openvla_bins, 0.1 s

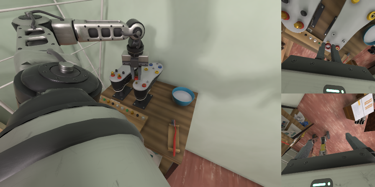R 431 282 91, 0 72 70, 53 59 -61, 110. L -21 -83 564, 0 72 70, 99 7 -8, 20. Base. Head 58 44. Camera 529, 0 -72 -69

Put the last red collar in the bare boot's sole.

128 128 128 128 128 128 255 127 131 131 128 128 128 0 128 128 128 128 128
